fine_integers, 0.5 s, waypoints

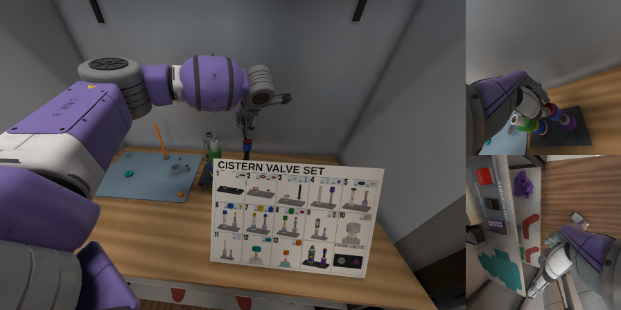R 140 -107 677, 11 99 -12, 17 -14 -97, 96, tips 15 -12 123, 21 106 124, 4 106 125, -13 107 122. L 595 292 1050, 0 0 -100, -68 -73 0, 7, tips 15 -36 125, 24 -59 125, 6 -56 126, -10 -40 66. Base. Head 35 37. Camera 153 50 1340, 65 45 -61, 57 -82 0
13990,-10739,67661,-16995,-669,-2216,9600,1502,-1205,12306,2108,10569,12422,399,10636,12531,-1251,10672,12161,59500,29176,105017,-29247,11466,-62,685,1536,-3575,12455,2408,-5926,12522,640,-5594,12554,-1018,-4023,6573,0,0,0,6098,6531

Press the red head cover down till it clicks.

14005,-10716,67656,-16996,-670,-2215,9600,1492,-1200,12307,2112,10562,12425,393,10631,12533,-1256,10666,12164,59306,28927,103629,-29246,11465,-60,0,1554,-4605,12273,2312,-5178,12480,633,-4771,12462,-1017,-4023,6478,-4,5,1,6093,6531
